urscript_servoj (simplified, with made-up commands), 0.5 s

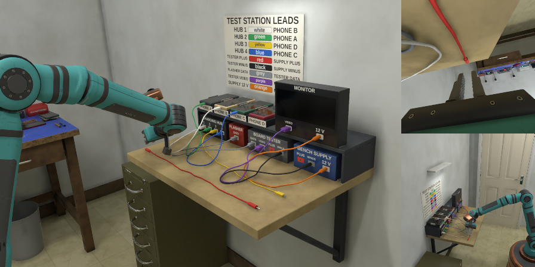R joints -10 15 104 65 64 -109, 760 310 53, 5 84 -55, -100 6 0, 17. Camera 67 -878 535, 59 74 -33, 77 -64 -7
servoj([-0.1773, 0.2563, 1.8186, 1.1321, 1.1191, -1.9037])
rq_move(216)

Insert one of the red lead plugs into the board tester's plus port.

servoj([-0.1954, 0.2871, 1.8487, 1.1670, 1.0801, -1.9592])
